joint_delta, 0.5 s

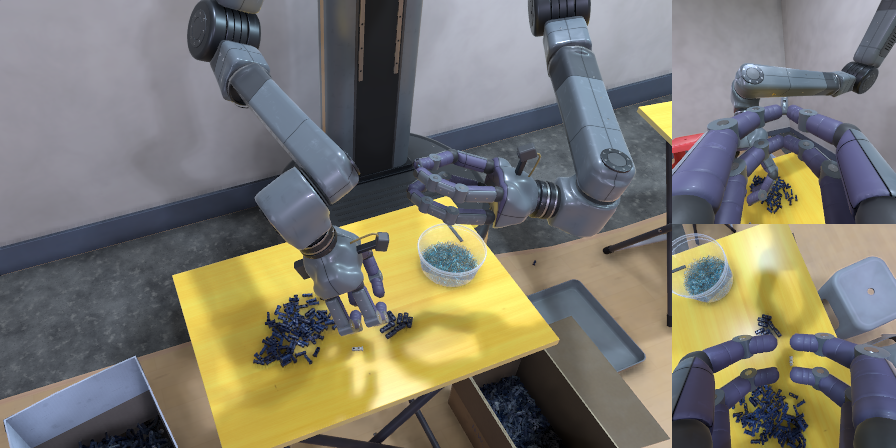R joints 1 27 -6 96 51 -82 26, 579 -299 601, 14 42 -89, 95 -32 -1, 13, tips 22 -16 156, 22 16 156, -22 16 156, -22 -16 156. L joints 24 1 -28 65 111 -89 -10, 515 -195 789, -38 -91 17, -92 37 -10, 3, tips 22 11 176, 22 -11 176, -22 -7 175, -22 7 175. Torso joints 571. Camera 1151 -582 1441, -65 26 -71, 36 93 0

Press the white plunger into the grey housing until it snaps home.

R564472394377375553546501i500500500m500500500r500500500 L500500500500500499500497t500488494i501518491m500515493r500485493
